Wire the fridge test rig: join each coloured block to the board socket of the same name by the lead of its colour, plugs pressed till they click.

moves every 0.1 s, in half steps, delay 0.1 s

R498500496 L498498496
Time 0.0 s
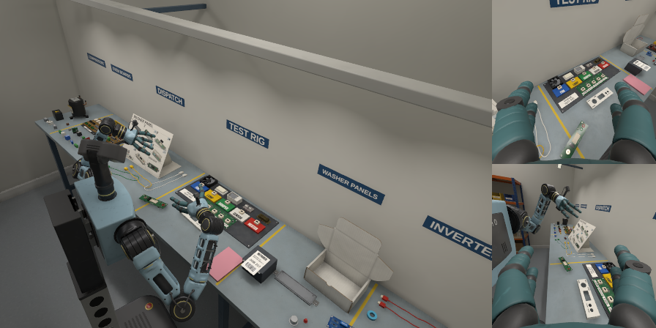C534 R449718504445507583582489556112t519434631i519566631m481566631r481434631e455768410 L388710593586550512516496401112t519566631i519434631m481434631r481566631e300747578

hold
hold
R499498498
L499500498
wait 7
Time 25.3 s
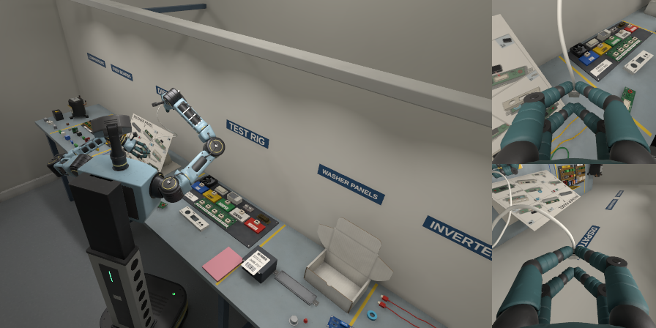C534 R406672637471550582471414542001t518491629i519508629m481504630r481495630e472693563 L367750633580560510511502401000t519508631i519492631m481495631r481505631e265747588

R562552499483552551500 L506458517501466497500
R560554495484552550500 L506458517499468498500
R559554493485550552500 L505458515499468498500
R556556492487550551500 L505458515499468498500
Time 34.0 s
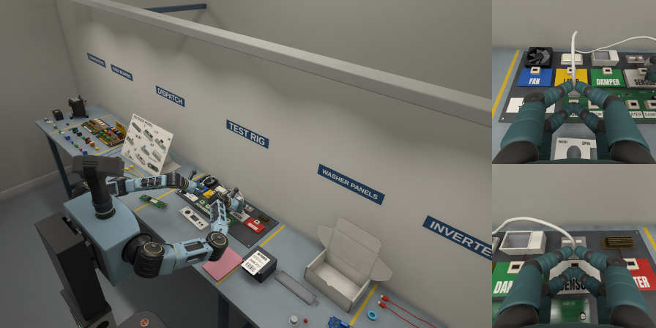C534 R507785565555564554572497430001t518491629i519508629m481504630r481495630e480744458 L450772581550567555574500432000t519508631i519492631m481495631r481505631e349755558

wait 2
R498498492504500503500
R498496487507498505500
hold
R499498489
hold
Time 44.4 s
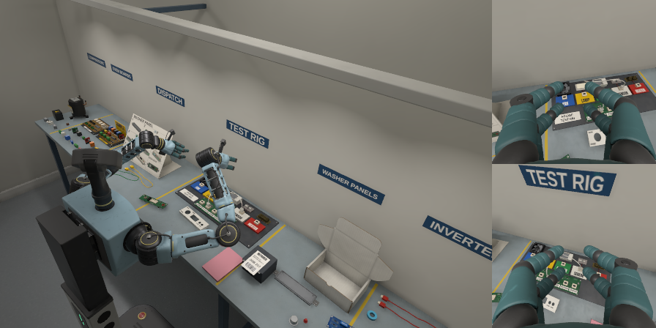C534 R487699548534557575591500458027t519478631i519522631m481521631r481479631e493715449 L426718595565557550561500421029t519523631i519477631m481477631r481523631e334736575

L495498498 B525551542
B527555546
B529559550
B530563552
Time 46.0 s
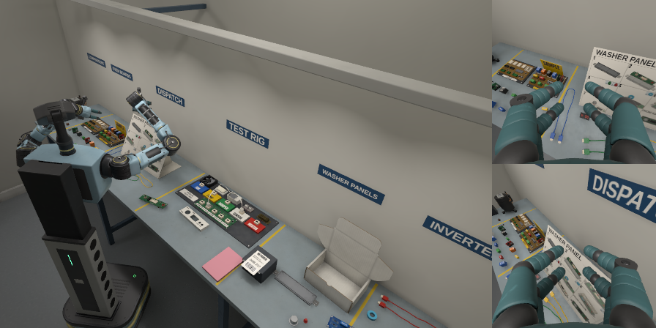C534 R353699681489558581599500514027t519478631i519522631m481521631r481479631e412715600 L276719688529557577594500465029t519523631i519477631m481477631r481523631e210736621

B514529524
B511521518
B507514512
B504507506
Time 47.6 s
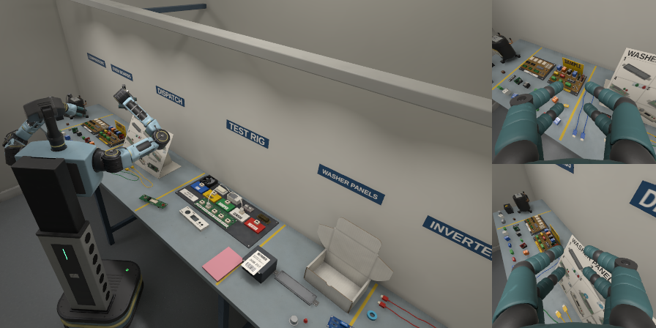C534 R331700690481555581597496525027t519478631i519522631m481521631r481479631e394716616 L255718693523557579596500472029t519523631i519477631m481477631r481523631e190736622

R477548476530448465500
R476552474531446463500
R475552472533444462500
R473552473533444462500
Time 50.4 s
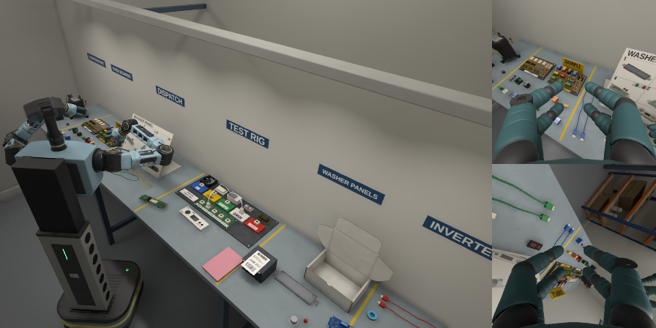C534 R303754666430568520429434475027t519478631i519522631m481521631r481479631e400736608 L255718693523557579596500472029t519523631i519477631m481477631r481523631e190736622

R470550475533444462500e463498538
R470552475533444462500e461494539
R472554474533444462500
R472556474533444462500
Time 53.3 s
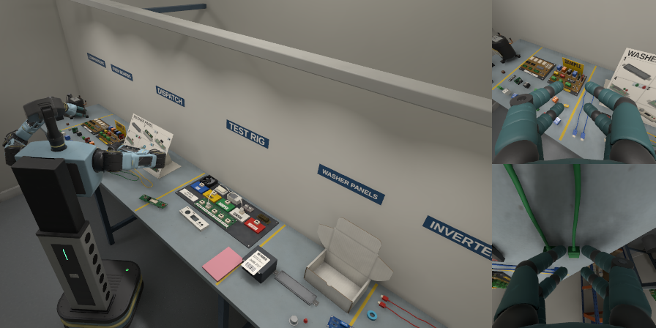C534 R286797658443579522464500407021t519482631i519518631m481518631r481482631e387748614 L255718693523557579596500472029t519523631i519477631m481477631r481523631e190736622

Rt500505500i500494500m500495500r500506500
Rr500506500
Rt500505500m500495500
Rt500505500i500494500m500495500r500506500
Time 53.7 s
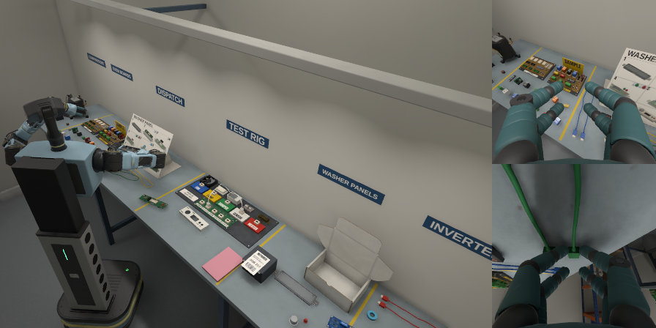C534 R286797658443579523464500407012t519486631i519514631m481514631r481486631e387748614 L255718693523557579596500472029t519523631i519477631m481477631r481523631e190736622

Rt500505500i500494500m500495500r500506500
Rt500505500i500494500m500495500r500506500
Rt500505500i500494500m500495500r500506500
Rt500505500i500495500m500495500
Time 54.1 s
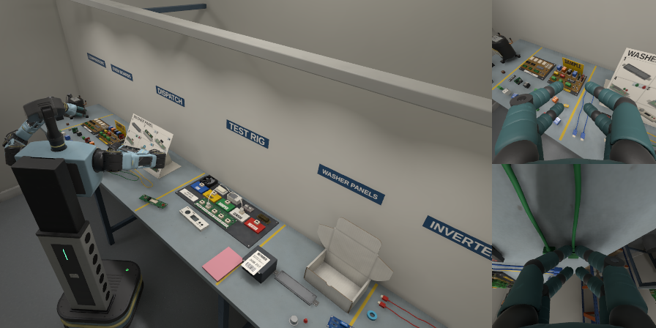C534 R286797658443579523464500407001t519491631i519508631m481509631r481492631e387748614 L255718693523557579596500472029t519523631i519477631m481477631r481523631e190736622

Rt500506497i500491496m500492496r500508496
Rt500509496i500487494m500488495r500512494
Rt500510495i500485493m500487494r500513494
Rt500511496i500484493m500487494r500514494
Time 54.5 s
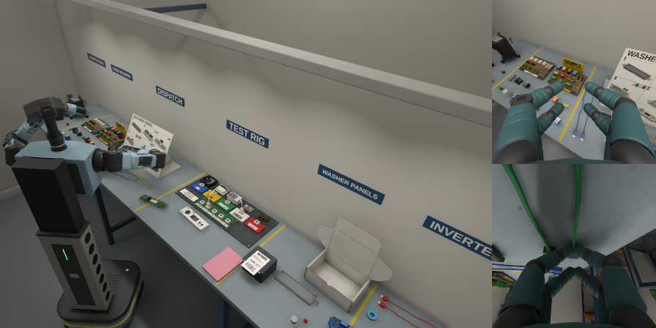C534 R286797658443579523464500407000t519492632i519508632m481506631r481495631e387748614 L255718693523557579596500472029t519523631i519477631m481477631r481523631e190736622

Rt500512495i500483491m500486493r500515493
Ri500481491m500485493r500516492
Rt500513494i500480490m500483492r500517491
Rt500514493i500479489m500482491r500518490
Rt500515493i500478488m500481490r500519489
R501496497t500516492i500476487m500480489r500520488
R499476498501500502500t500517492i500475486m500479488r500521488
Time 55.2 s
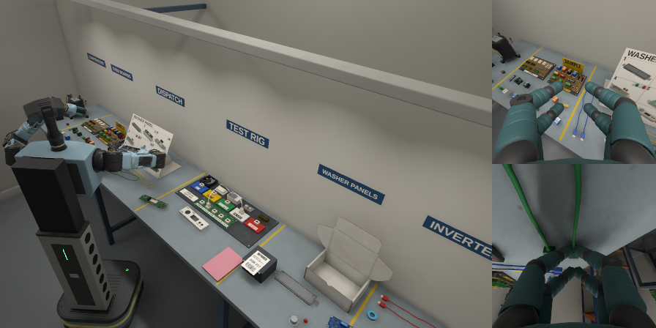C534 R286797658443579523464500407000t519492632i519508632m481506631r481495631e387748614 L255718693523557579596500472029t519523631i519477631m481477631r481523631e190736622

R500450500t500517491i500474485m500478487r500522487
R497412504503500505500t500518491i500473484m500477486r500523486
R497384508502500508500t500519490i500472483m500476485r500525485
R495362512503500512500t500520489i500471482m500475484r500526484e510450515
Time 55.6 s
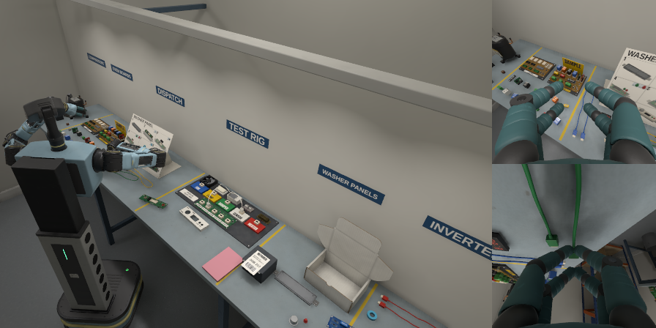C534 R286789658442578523463500407000t519492632i519508632m481506631r481495631e388746615 L255718693523557579596500472029t519523631i519477631m481477631r481523631e190736622

R493354512504500513500i500470481m500474483r500527483e508448516 L501500497500502500500
R492350515506500517500t500521488i500469480m500473482r500527482e505448515 L502508495500510500500
R493350517506502517500t500522488i500468479m500472482r500528481 L505520491500520500500
R492350520507502519500t500523487i500467478m500471481r500529480 L506534486501534502500
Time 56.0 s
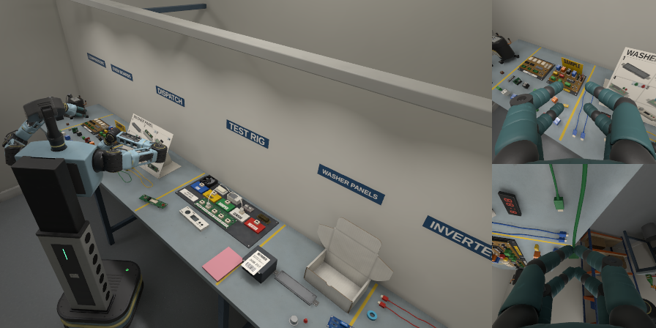C534 R285767661437573525463500407000t519492632i519508632m481506631r481496631e389739617 L255719693525557578595500470029t519523631i519477631m481477631r481523631e190736622

R492350520507500519500i500466477m500470480r500530479 L509548482499546503500
R490350520508500521500t500524486i500465476m500469479r500531478 L508554480499554503500
R490352520508500521500t500525485i500464474m500468477r500532476 L508556480498558501500
R489352519508500521500i500463473m500467476r500533475 L508556480500560500500
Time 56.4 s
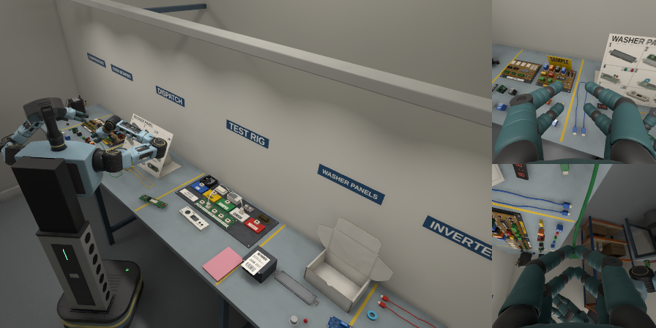C534 R283744664430566528463500407000t519492632i519508632m481505631r481496631e389732619 L256726690541558570586501449029t519523631i519477631m481477631r481523631e185740617

R491352518508500521500t500526484i500462472m500467475r500534474 L508556480500560500500
R491350518507500519500t500527483i500461471m500466474r500535473e480450519 L508556480500560500500
R493350517509502518500 L508556480499560503500
R494350516508502516500 L509556482499560503500
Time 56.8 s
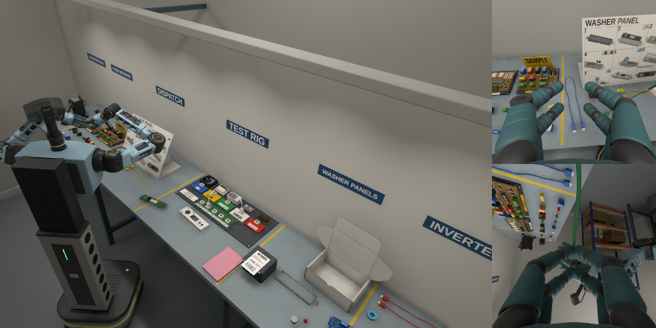C534 R282722668424558530462499407000t519492632i519508632m481505631r481496631e386726622 L258735687561558554566501425029t519523631i519477631m481477631r481523631e182744611

R495350512507502514500 L511556481499560503500
R496350511503500512500 L511556481500562500500
R496350506503500510500 L511558481500562500500
R498350501 L513558480498562501500
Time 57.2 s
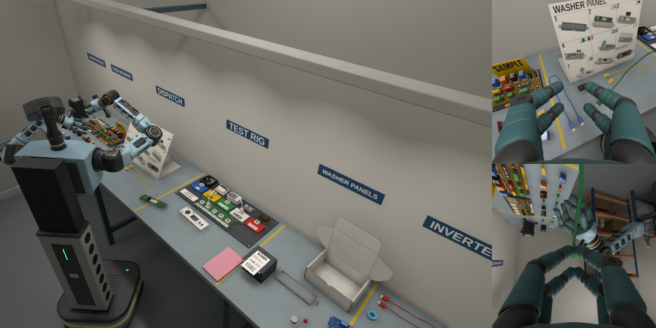C534 R281699670421552532462500408000t519492632i519508632m481505631r481496631e381716625 L260744684574560532539501408029t519523631i519477631m481477631r481523631e183747610

R499352498e452414506 L513558480499560503500
R500360496 L514558480499560503500
R500372496 L519560480499560503500
R502384495 L521562479499560503500
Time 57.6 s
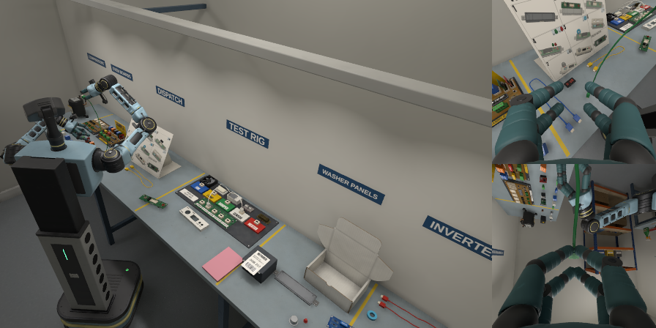C534 R280677671420550532462499407000t519492632i519508632m481505631r481496631e374704627 L262753681580560507508501400029t519523631i519477631m481477631r481523631e187750613

R502392495 L524566477501560502500
R503392496 L531568476501558502500
R503392496 L536568473501554502500
R500406496 L537560475499540503500
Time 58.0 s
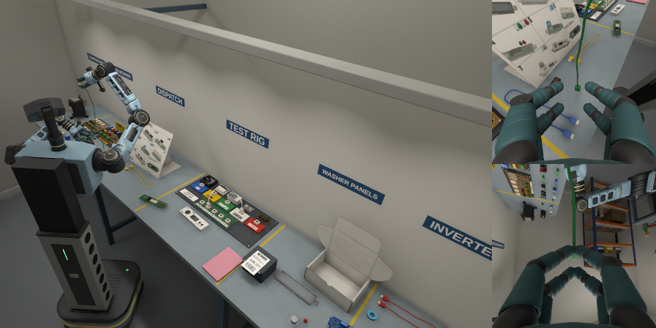C534 R280660671420550532462499407000t519492632i519508632m481505631r481496631e366693626 L265763678577561482477501403029t519523631i519477631m481477631r481523631e195752618

R500426496 L532546480499528503500
R500452496 L522528485
L513514491
hold
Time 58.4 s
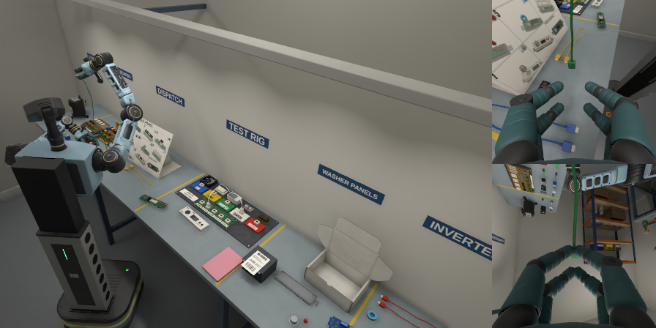C534 R280649670420550532462499407000t519492632i519508632m481505631r481496631e359684623 L269770675573561470462500407029t519523631i519477631m481477631r481523631e201753622

hold
hold
hold
hold
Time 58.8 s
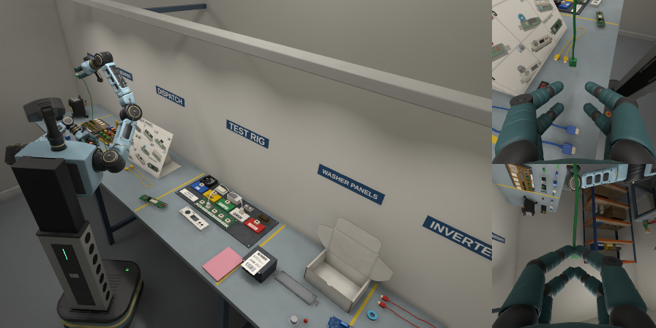C534 R280649671420550533462499408000t519492632i519508632m481505631r481496631e358683622 L270771675573561470462500408029t519523631i519477631m481477631r481523631e202753622

hold
hold
R505500496
hold
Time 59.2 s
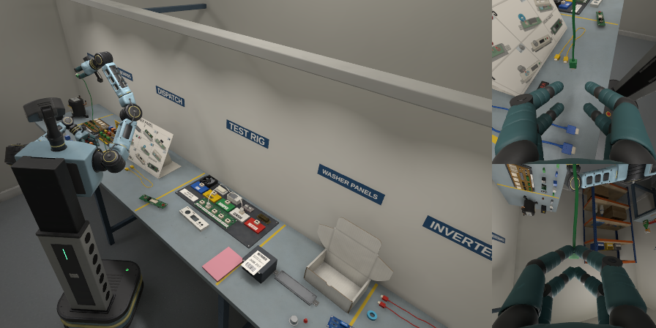C534 R280649671420549533462499408000t519492632i519508632m481505631r481496631e358683622 L270771675573561470462500408029t519523631i519477631m481477631r481523631e202753622

hold
hold
hold
hold
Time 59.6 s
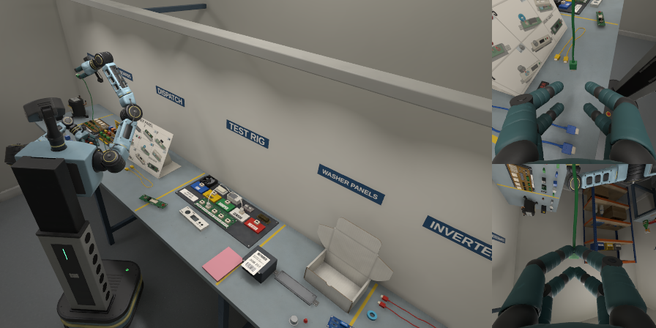C534 R281649670420549533462499408000t519492632i519508632m481505631r481496631e359683622 L270771675573561470462500408029t519523631i519477631m481477631r481523631e202753622

hold
hold
hold
hold
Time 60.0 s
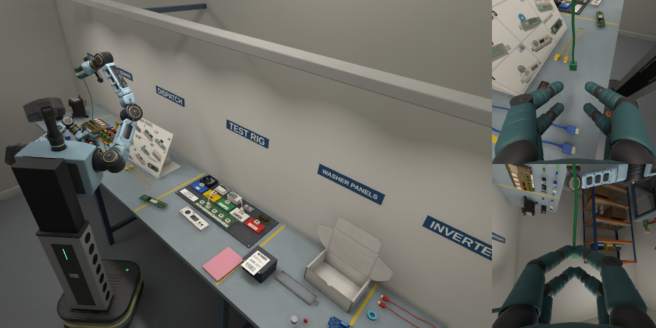C534 R281649670420549533462499408000t519492632i519508632m481505631r481496631e359683622 L270771675573561470462500408029t519523631i519477631m481477631r481523631e202753622

hold
hold
hold
hold
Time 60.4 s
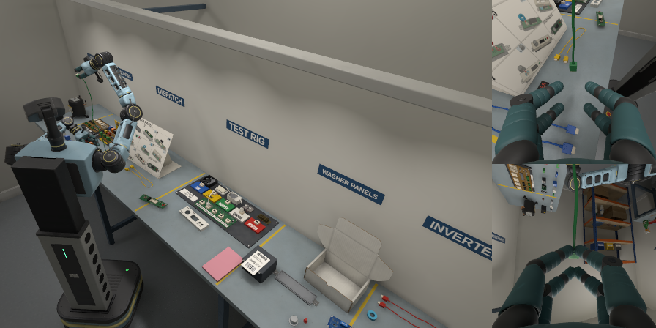C534 R281649670420549533462499408000t519492632i519508632m481505631r481496631e359683622 L270771675573561470462500408029t519523631i519477631m481477631r481523631e202753622

hold
hold
hold
hold
hold
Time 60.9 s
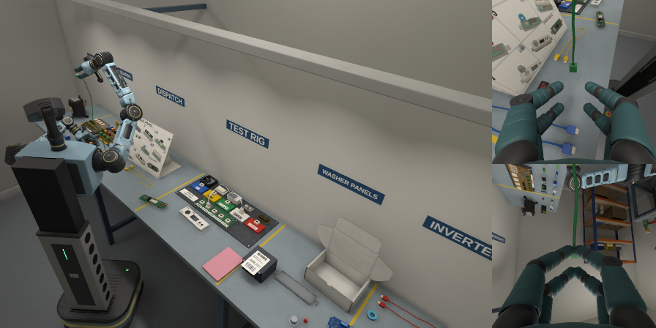C534 R281649670420549533462499408000t519492632i519508632m481505631r481496631e359683622 L270771675573561470462500408029t519523631i519477631m481477631r481523631e202753622

L516506492500504500500
L536514487499508498500
L560524482497512499500
L574530479497514499500
L573528480497514499500
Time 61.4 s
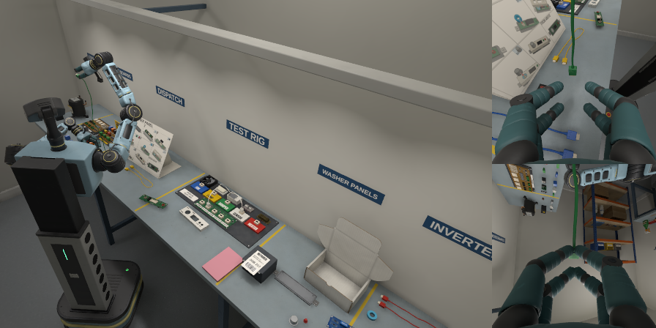C534 R280649670420550533462499408000t519492632i519508632m481505631r481496631e359683622 L274773674572561467459499409029t519523631i519477631m481477631r481523631e204754622

L558522483497512499500
L536514487
L518506491
hold
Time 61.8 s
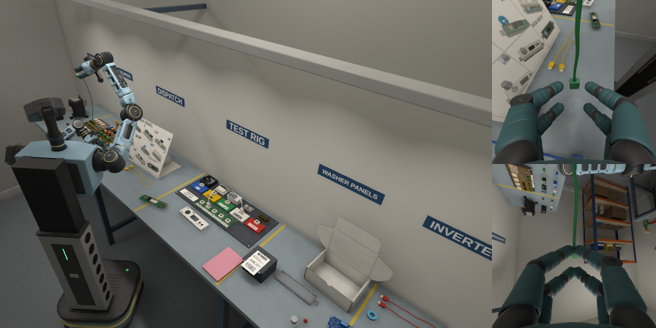C534 R281649670420549533462499408000t519492632i519508632m481505631r481496631e359683622 L283776671570560461453498412029t519523631i519477631m481477631r481523631e211755624

L503500496
hold
hold
hold
L505504493500496500500t500497500i500503500m500504500r500497500
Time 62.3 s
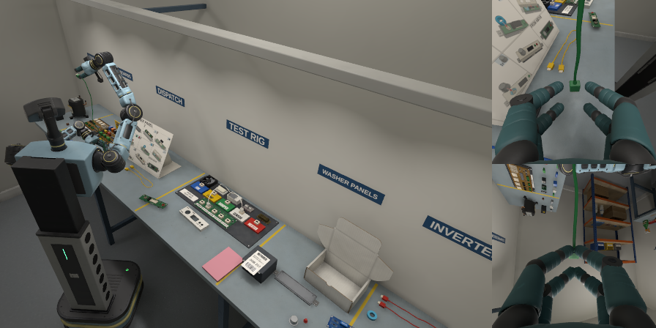C534 R281649670420549533462499408000t519492632i519508632m481505631r481496631e359683622 L284777671570560461453498412029t519523631i519477631m481477631r481523631e211755624

L513510489503492501500t500494498i500510497m500510497r500490497
L515512486503490501500t500497500i500503500m500503500r500497500
L515512486503492501500t500492498i500513496m500512496r500487496
Lt500502501i500499501m500498501r500502501
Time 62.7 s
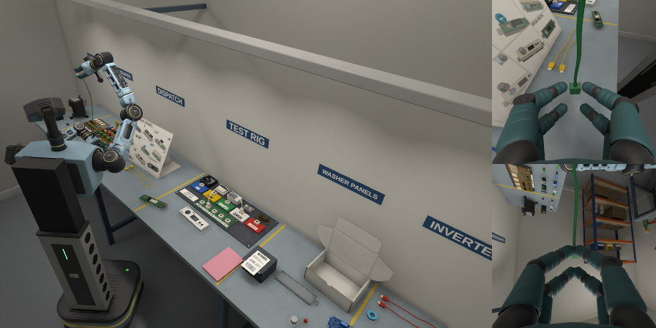C534 R281649670420549533462499408000t519492632i519508632m481505631r481496631e359683622 L286778670571561464456499410020t519519630i519483630m481482630r481517630e210757623

Lt500502501i500497501
L503500496500498500500r500506502
Lt500497500i500502501m500502501r500498501
Lt500495500i500503501m500503501r500497501
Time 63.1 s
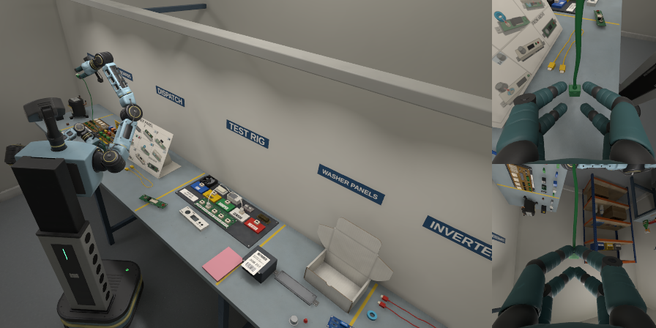C534 R281649670420549533462499408000t519492632i519508632m481505631r481496631e359683622 L287779669571561465457499410021t519520631i519482631m481482630r481518630e210758622

Li500504500r500496500
Lt500496500i500505500m500504500r500496500
Lt500496500i500505500m500505500r500495500
Lt500496500i500505500m500505500
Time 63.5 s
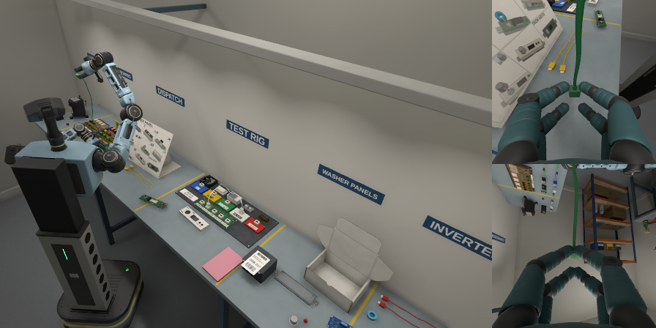C534 R281649670420549533462499408000t519492632i519508632m481505631r481496631e359683622 L287779669572561465457499410011t519514631i519487631m481486631r481514631e210758622

Lt500496500i500505500m500505500r500496500
Lt500496500i500505500m500505500r500495500
Lt500496500i500505500m500505500r500495500
Lt500501500i500500499m500505500r500495500
